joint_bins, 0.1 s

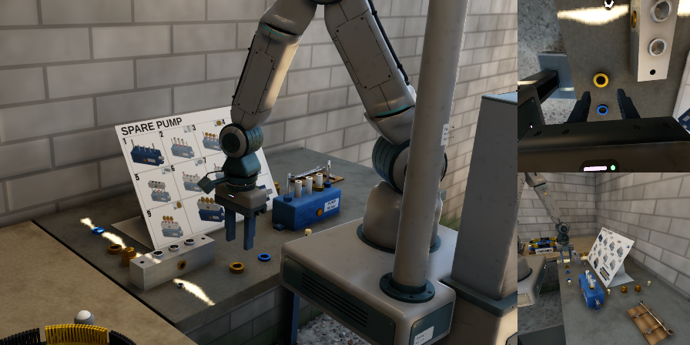R joints -61 24 -21 139 22 20 104, 301 218 70, 0 -1 -100, 99 13 0, 45. Torso joints 577. Base. Camera -537 845 587, 74 -59 -33, -61 -79 4

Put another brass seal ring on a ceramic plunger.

131 132 132 128 131 124 126 103 128 128 128 128
